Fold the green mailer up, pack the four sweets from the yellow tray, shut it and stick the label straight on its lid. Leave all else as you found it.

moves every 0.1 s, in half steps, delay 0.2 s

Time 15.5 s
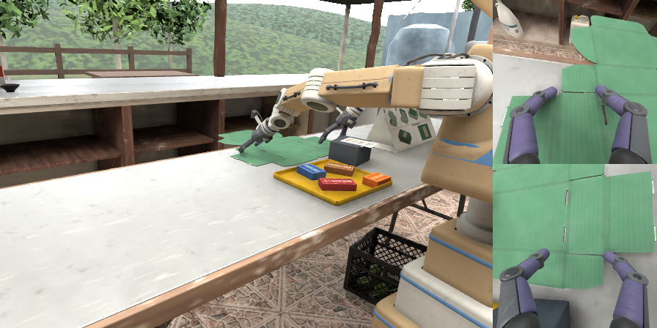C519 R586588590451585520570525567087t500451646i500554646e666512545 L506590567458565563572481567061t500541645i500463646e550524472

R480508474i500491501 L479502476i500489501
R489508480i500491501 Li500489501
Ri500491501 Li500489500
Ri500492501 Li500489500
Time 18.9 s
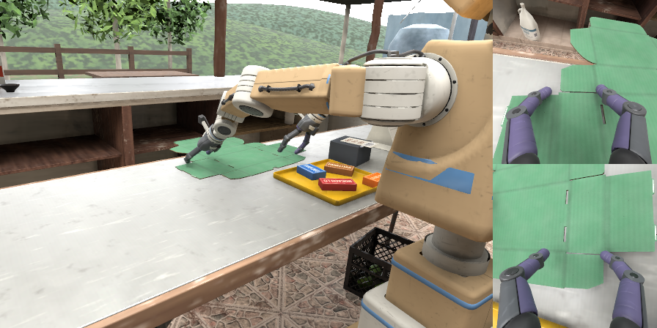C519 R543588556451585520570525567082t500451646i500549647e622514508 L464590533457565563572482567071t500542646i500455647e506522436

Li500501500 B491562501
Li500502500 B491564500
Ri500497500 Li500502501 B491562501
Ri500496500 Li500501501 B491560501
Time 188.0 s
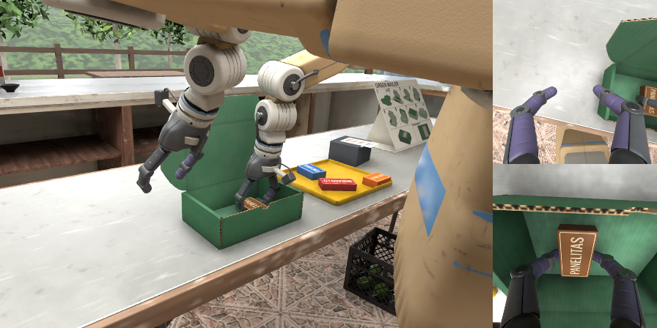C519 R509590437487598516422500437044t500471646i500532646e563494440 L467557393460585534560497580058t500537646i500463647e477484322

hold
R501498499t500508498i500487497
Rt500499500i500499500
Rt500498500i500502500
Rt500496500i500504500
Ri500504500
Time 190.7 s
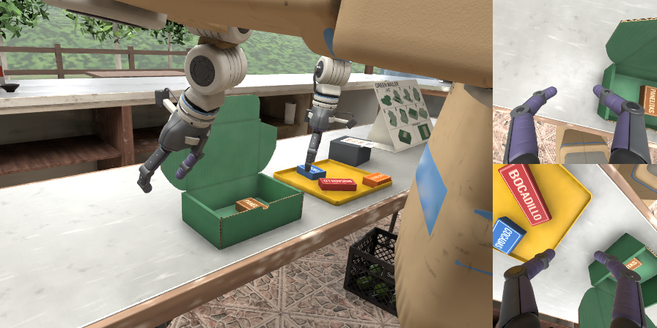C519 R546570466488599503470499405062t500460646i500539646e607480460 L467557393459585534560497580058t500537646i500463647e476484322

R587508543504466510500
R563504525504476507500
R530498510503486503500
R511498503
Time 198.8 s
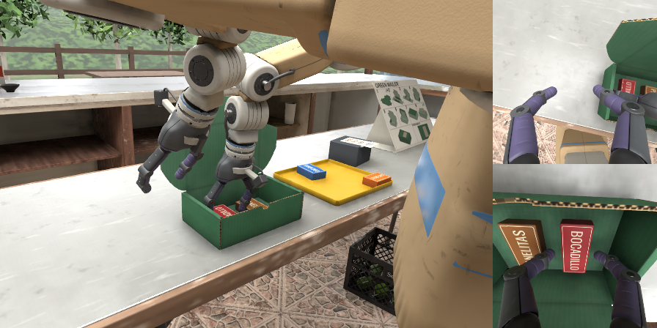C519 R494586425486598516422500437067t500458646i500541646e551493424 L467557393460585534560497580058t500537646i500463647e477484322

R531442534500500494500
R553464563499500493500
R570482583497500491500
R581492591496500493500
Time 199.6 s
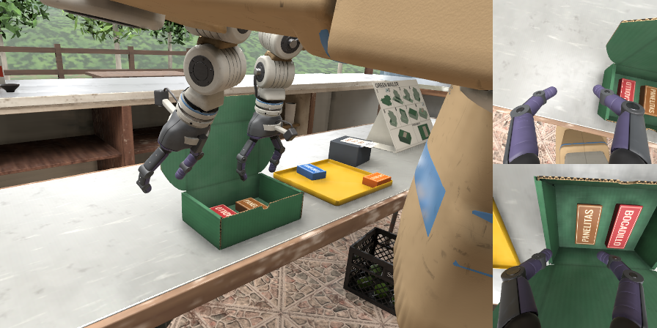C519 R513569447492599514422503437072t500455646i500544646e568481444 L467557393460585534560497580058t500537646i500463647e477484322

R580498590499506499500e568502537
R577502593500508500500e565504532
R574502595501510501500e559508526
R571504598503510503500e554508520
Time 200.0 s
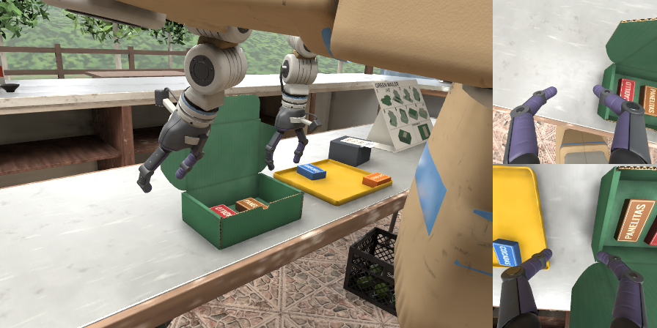C519 R528569463494599512422503438072t500455646i500544646e584480454 L467556393460585534560497580058t500537646i500463647e477484322

R566506598504510504500
R564506600506512506500
R560506592507512507500
R549504575508510506500
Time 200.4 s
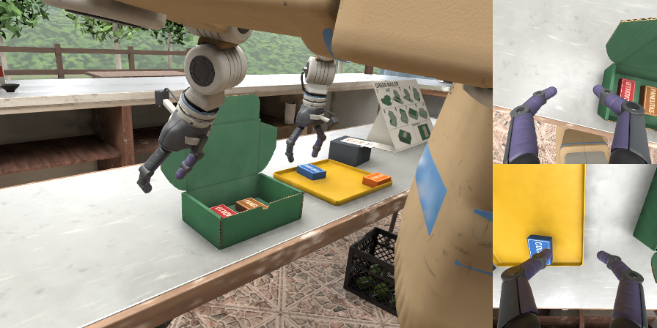C519 R545571487493599513417501444072t500455646i500544646e597481458 L467557393460585534560497580058t500537646i500463647e476484322

R536502551506506503500
R520500526504504501500
hold
hold
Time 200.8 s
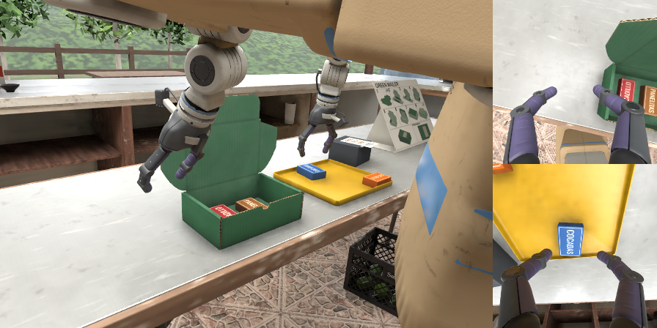C519 R556573504490598517413500450072t500455646i500544646e604484460 L467557393459585534560497580058t500537646i500463647e476484322

hold
hold
hold
R499496496
hold
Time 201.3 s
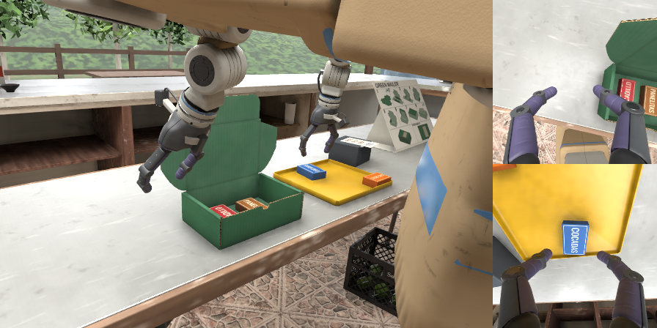C519 R557573505490598518413500451072t500455646i500544646e604485460 L467557393460585534560497580058t500537646i500463647e476484322

hold
hold
R496528504
R493558510
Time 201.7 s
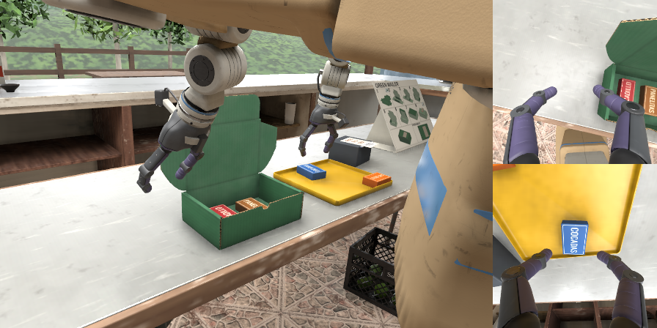C519 R556573505490598518413500451072t500455646i500544646e604485460 L467557393460585534560497580058t500537646i500463647e476484322

R493564507
R499554501
R500540497
R501528496
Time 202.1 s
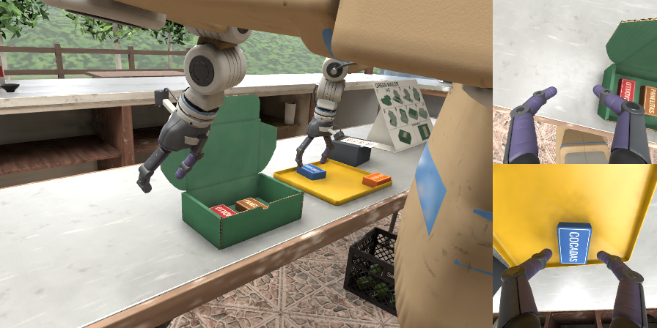C519 R555584507490598518413500451072t500455646i500544646e599491460 L467557393460585534560497580058t500537646i500463647e476484322

R501514496
R501504496
hold
hold
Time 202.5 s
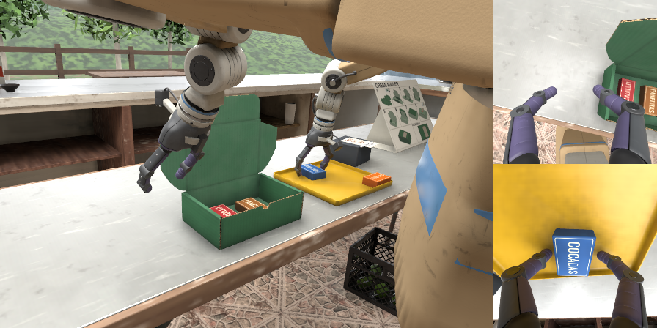C519 R555590507490598518413500451072t500455646i500544646e598495459 L467557393460585534560497580058t500537646i500463647e476484322

Rt500505500i500495500
hold
Rt500505500i500495500
Rt500505500i500495500
Rt500505500i500495500
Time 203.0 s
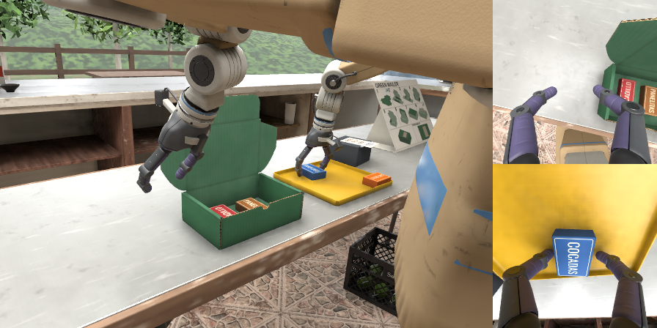C519 R555590507490598518413500451065t500459646i500541646e598496459 L467557393460585534560497580058t500537646i500463647e476484322

Rt500505500i500495500
Rt500505500i500495500
Rt500505500i500495500
Rt500502500i500496500
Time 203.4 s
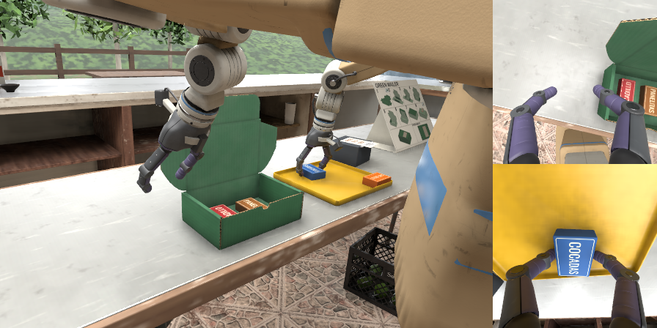C519 R555590507490598518413500451054t500464646i500535646e598496459 L467557393460585534560497580058t500537646i500463647e476484322

Rt500508498i500487498
Rt500514497i500479495
Rt500516496i500477494
Rt500517496i500476493
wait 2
R501474496
R500450494
R494434486499498501500
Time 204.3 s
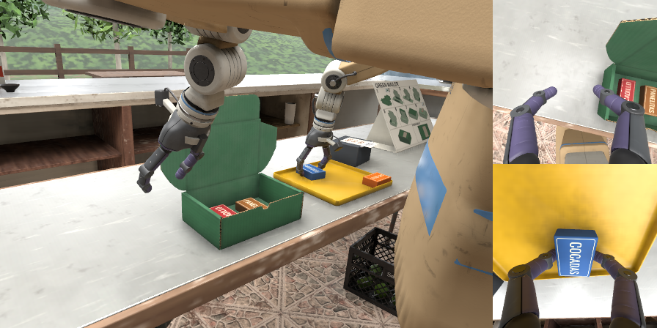C519 R555590507490598518413500451049t500467646i500533646e598496459 L467557393460585534560497580058t500537646i500463647e476484322

R488432470497496500500
R474444436493494499500
R460460405489494497500
R454468388486494497500
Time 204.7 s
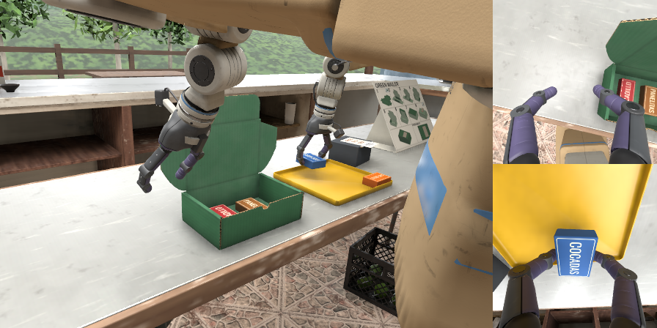C519 R553579504489598517414499450049t500467646i500533646e601489460 L467557393459585534560497580058t500537646i500463647e476484322

R456468381484494496500
R457468379486494494500
R456470381487496493500e449478483
R447474384493496493500e435468474
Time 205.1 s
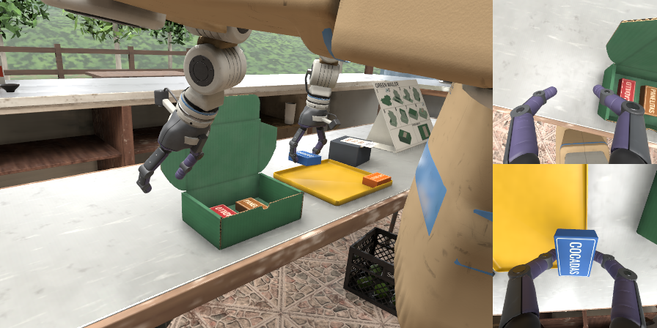C519 R545572486490599510416497447049t500467646i500533646e599484459 L467557393460585534560497580058t500537646i500463647e476484322

R437480388500494494500e421474465
R423488393506494497500
R415496402511494503500
R410504409514492509500
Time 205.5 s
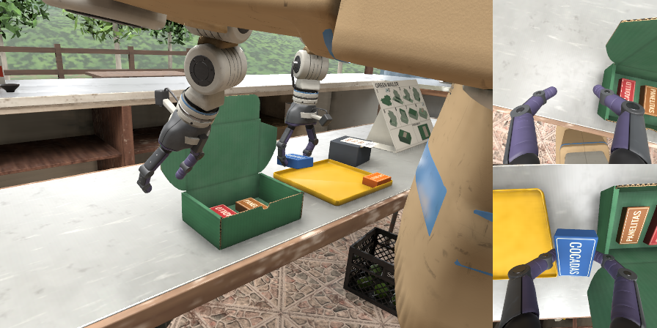C519 R533567460494600505418498443049t500467646i500533646e587479455 L467557393460585534560497580058t500537646i500463647e476484322

R416512417514490511500
R440526439511492509500
R468542464506496506500
R487554484
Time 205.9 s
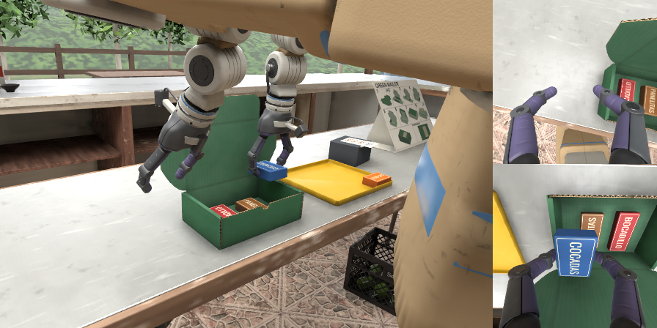C519 R514568441490599514421500439049t500467646i500533646e569480444 L467557393460585534560497580058t500537646i500463647e477484323

R499556496
R501546499
R501530499
R501514499501500501500
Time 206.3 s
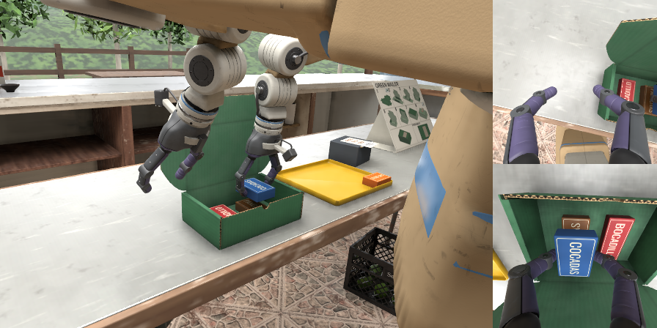C519 R509579437488598516422500437049t500467646i500533646e564487441 L467557393460585534560497580058t500537646i500463647e477484322

R503502497
hold
hold
hold
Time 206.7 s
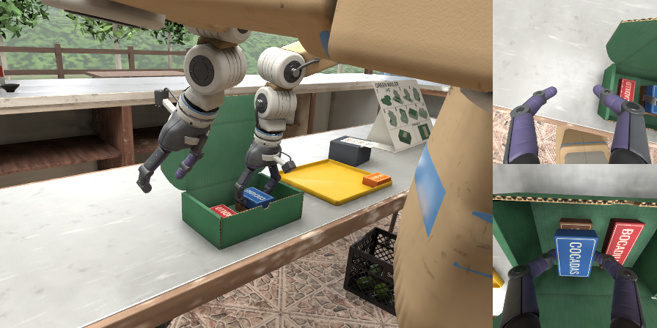C519 R509584437487598516422500437049t500467646i500533646e563490441 L467557393460585534560497580058t500537646i500463647e477484322

hold
R503496500
hold
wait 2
Rt500508499i500487498
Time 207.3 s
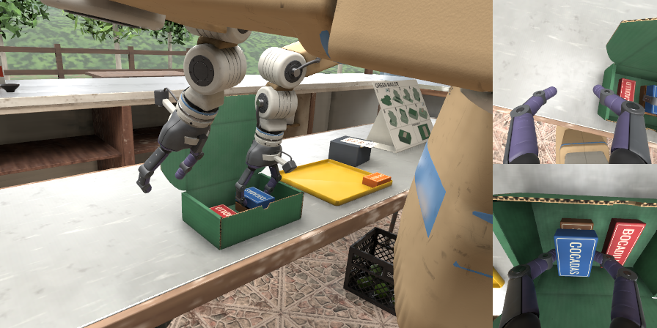C519 R510584437487598516422500437049t500467646i500533646e564490441 L467557393460585534560497580058t500537646i500463647e477484322

Rt500500499i500499500
Rt500498500i500502500
Rt500496500i500504500
Ri500504500
Rt500497500
hold
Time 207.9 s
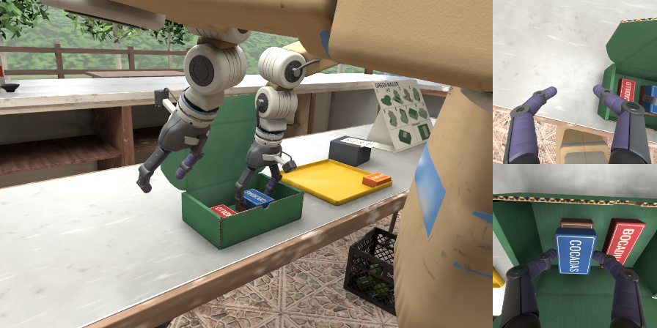C519 R510584437487598516422500437056t500463646i500536647e564490441 L467557393460585534560497580058t500537646i500463647e477484322

hold
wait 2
R503476497t500496500i500505500
R504454499
R508434503500502500500
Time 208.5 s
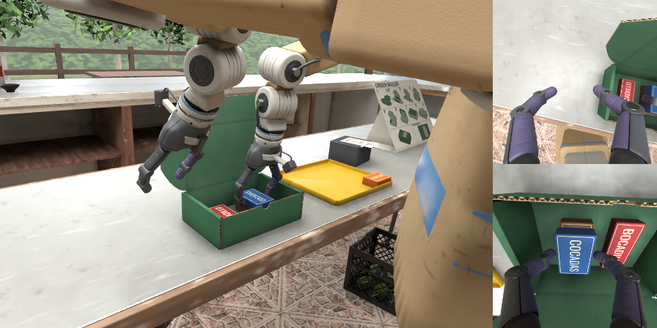C519 R510584437487598516422500437060t500461646i500538647e564490441 L467557393460585534560497580058t500537646i500463647e477484322

R517430511497504497500e515452507
R548448537493514493500t500499500e535452522
R579474563487524490500e556476540
R594490576483532489500e570494549
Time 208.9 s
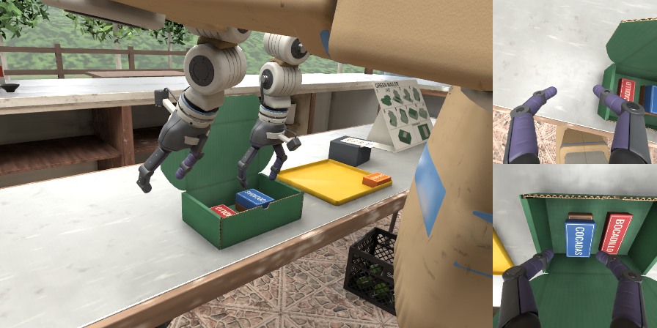C519 R512571439488598515421500439068t500458646i500542647e567483443 L467557393460585534560497580058t500537646i500463647e477484322

R597494579483538489500
R597498576483544491500
R600500576483548491500
R601504574482550493500
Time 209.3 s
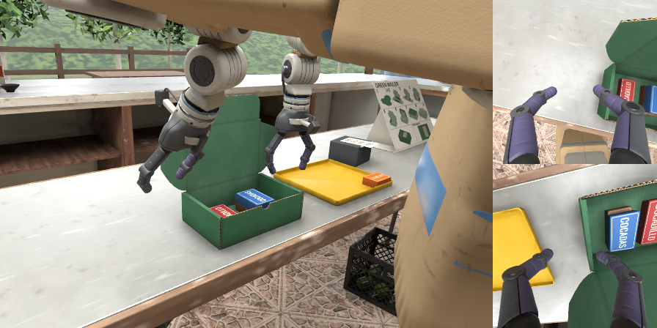C519 R532569455498600505408500461069t500457646i500542647e581479452 L467557393460585534560497580058t500537646i500463647e477484322

R600506573483552494500
R601506572483554497500
R604506569484556498500
R605506565486556500500e561510508
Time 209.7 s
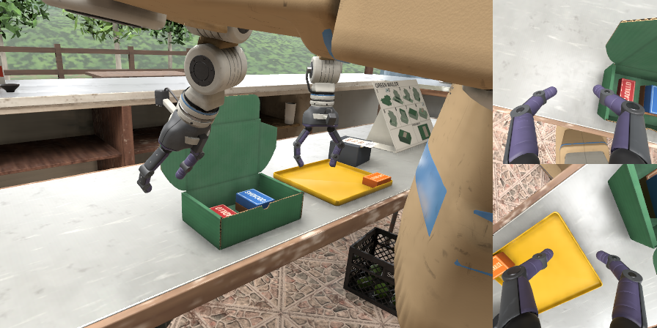C519 R553571471501600492400501497069t500457646i500542647e598482459 L467557393460585534560497580058t500537646i500463647e476484322

R607506560487556501500
R611504559487558504500
R613504552489556506500
R616502546490556507500
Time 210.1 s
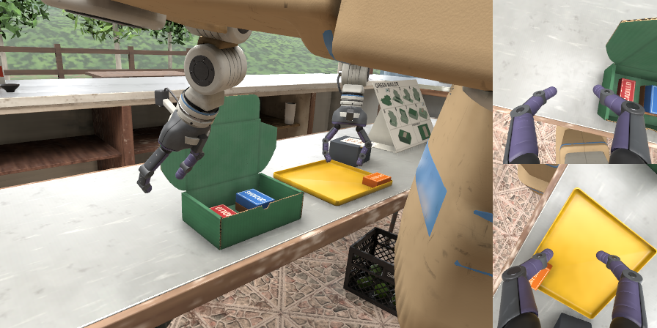C519 R575572485494598481407501537069t500457646i500542647e614485461 L467557393460585534560497580058t500537646i500463647e476484322

R614502539491556508500
R592500528496546507500
R563498516497532506500
R534498506
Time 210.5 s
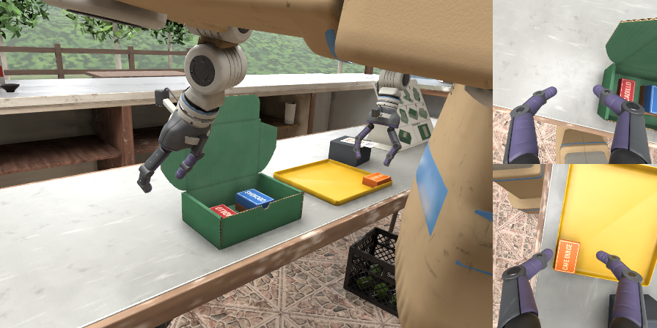C519 R599574494480596479430501571069t500457646i500542647e629489460 L467556393459585534560497580058t500537646i500463647e476484322

R511498497500506500500
hold
hold
hold
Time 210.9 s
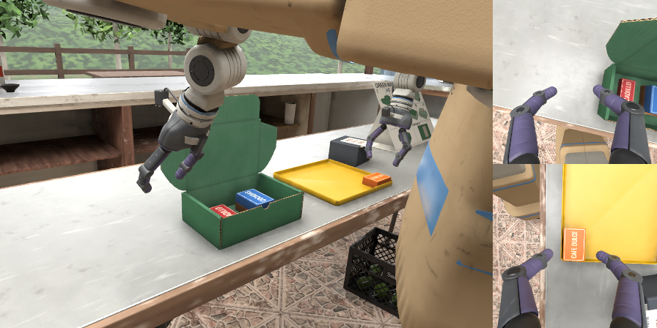C519 R605574496476595481438500578069t500457646i500542647e634491459 L467557393460585534560497580058t500537646i500463647e476485322

R501496496
R494510494
R483536491500498500500
R482550490
R489544491
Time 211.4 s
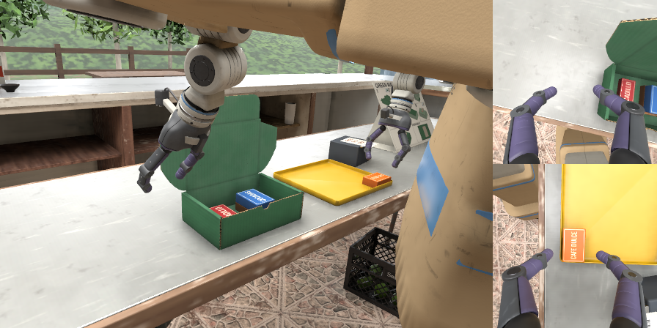C519 R604576496476595481438500578069t500457646i500543647e634491459 L467557393460585534560497580058t500537646i500463647e476485322

R497532494
R499524496
R497516500
R493506504
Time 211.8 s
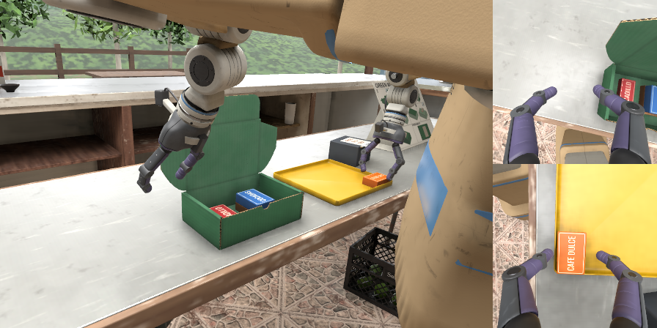C519 R602585495476595480437501578069t500457646i500543647e632495459 L467557393460585534560497580058t500537646i500463647e476485322

R490502510
R489504511
R487506513
R486510514e455516502
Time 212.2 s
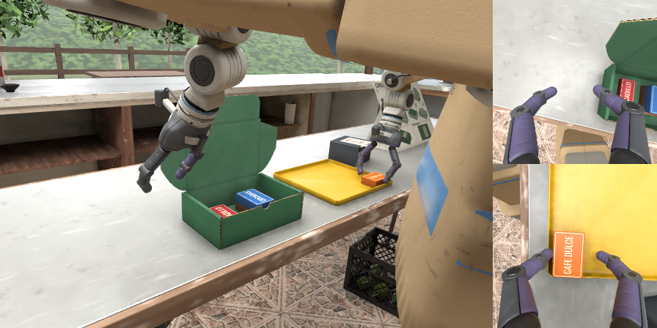C519 R600588497476595480437500578070t500456646i500543647e628497460 L467557393460585534560497580058t500537646i500463647e476485322

R489512511t500505501
R493510507t500508501
Rt500511501
Rt500513501
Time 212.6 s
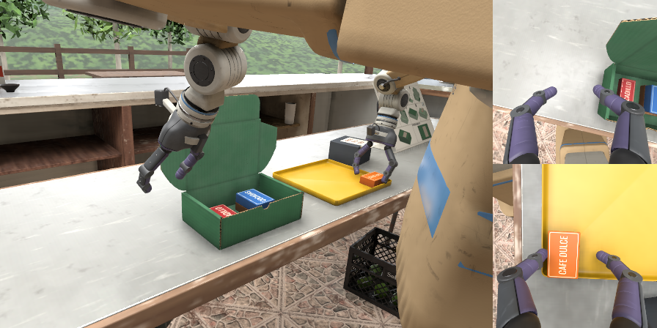C519 R599588499477595479437502578077t500449645i500543647e619499461 L467556393460585534560497580058t500537646i500463647e476485322

Rt500515501
R500502500t500517501
R504492493t500518500
R507490493t500515500
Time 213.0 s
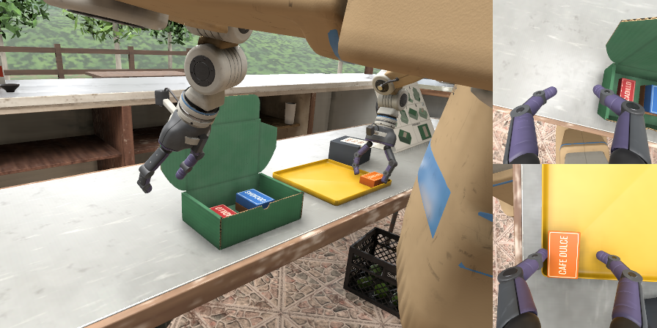C519 R598588499478595478437503578076t500450646i500543647e617500461 L467557393460585534560497580058t500537646i500463647e477485323

R500492500t500509499
R493496507t500503500
R489500508t500499500
R491504506t500498500
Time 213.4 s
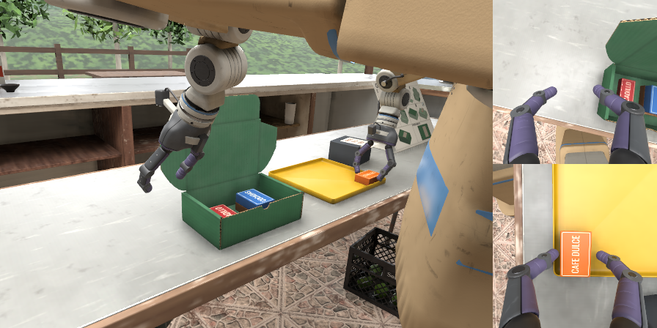C519 R599587500476595480437501578060t500466646i500543647e622498461 L467557393459585534560497580058t500537646i500463647e476485322

R494510503t500497500
R497512500t500497500
Rt500497501
Rt500496501
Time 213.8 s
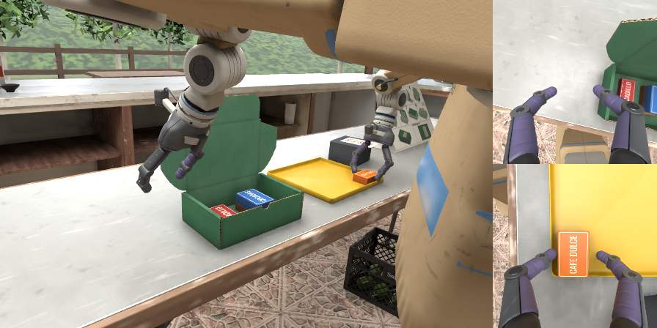C519 R597588501476595480437501578064t500462645i500543647e617500461 L467556393460585534560497580058t500537646i500463647e476484322

Rt500496502
Rt500495502
R500506500t500494502
R499500501t500493502
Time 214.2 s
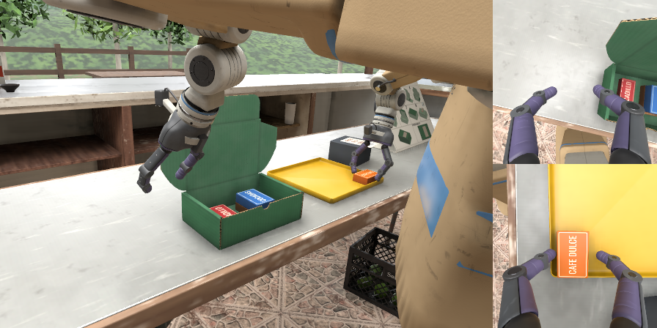C519 R597588501477595479437502578065t500461645i500543647e615500461 L467557393460585534560497580058t500537646i500463647e477485322

R499496501
R499492499t500494501
R497492500
R494492506
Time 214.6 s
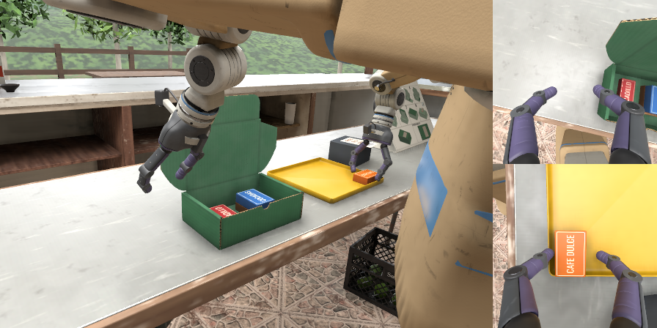C519 R597588502477595480437501578069t500457647i500543647e615500461 L467557393460585534560497580058t500537646i500463647e476485322

R489496511
R484498513t500500499
R484498513t500503499
R487500513t500504499
